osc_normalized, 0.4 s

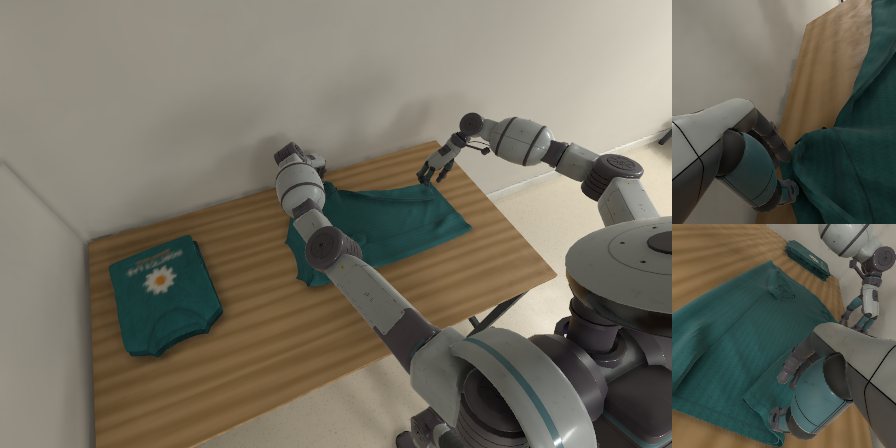R 811 -258 81, 0 0 -100, 3 100 0, 36, tips 22 30 153, 30 86 154, 6 87 155. L 1020 167 38, 8 1 -100, -53 85 -3, 28, tips 21 -34 153, 30 -82 155, 6 -82 155. Base. Camera 99 501 1080, 53 -26 -81, -40 -92 3

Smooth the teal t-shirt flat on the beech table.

[0.000, 0.000, 0.000, 0.000, 0.000, 0.000, 0.39, 0.000, 0.000, 0.000, 0.000, 0.000, 0.000, 0.000, 0.000, 0.000, 0.004, 0.001, -0.028, 0.046, -0.072, 0.015, 0.53, 0.000, 0.000, 0.000, 0.000, 0.000, 0.000, 0.000, 0.000, 0.000, 0.000, 0.000, 0.000]
